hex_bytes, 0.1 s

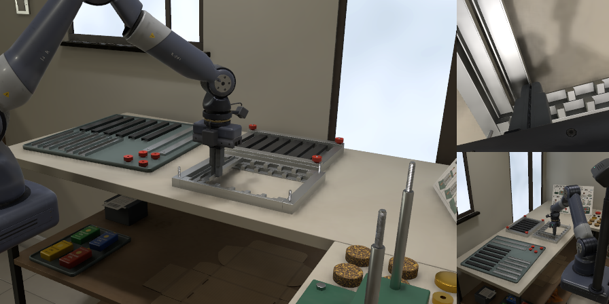R -23 407 1096, 0 100 0, 88 0 -48, 1. Base. Camera 445, 0 31 95, 100 -1 0

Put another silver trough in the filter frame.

805809820800800800FFE800800800
